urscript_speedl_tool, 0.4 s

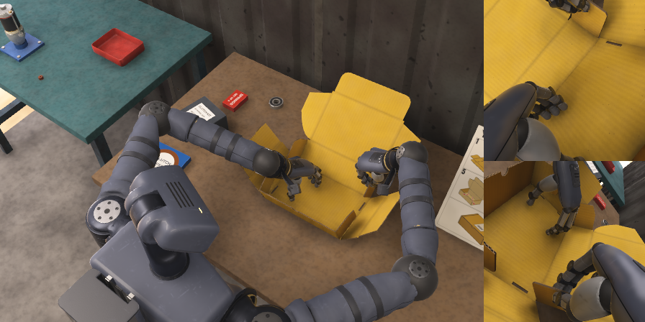R 230 1283 959, 9 99 12, -79 0 62, 0, tips 16 39 124, 22 50 124, 7 51 125, -13 50 121, -27 49 110. L 53 1353 997, 2 100 1, -84 2 -55, 69, tips 16 -4 124, 21 -88 126, 4 -88 125, -12 -89 122, -27 -90 109. Base. Camera 1370, -7 77 64, 100 9 0

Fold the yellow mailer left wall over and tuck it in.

speedl(in_tool([0.072, -0.002, 0.021, 0.00, 0.00, 0.00]), a=5) # right
rq_move(255) # right
set_thumb([0.000, 0.000, 0.000]) # right
set_index([0.000, 0.000, 0.000]) # right
set_middle([0.000, 0.000, 0.000]) # right
set_ring([0.000, 0.000, 0.000]) # right
set_little([0.000, 0.000, 0.000]) # right
speedl(in_tool([0.000, 0.000, 0.000, 0.00, 0.00, 0.00]), a=5) # left
rq_move(112) # left
set_thumb([-0.003, 0.000, 0.000]) # left
set_index([0.000, 0.000, 0.000]) # left
set_middle([0.000, 0.000, 0.000]) # left
set_ring([0.000, 0.000, 0.000]) # left
set_little([0.000, 0.000, 0.000]) # left
set_base([0.000, 0.000, 0.000])
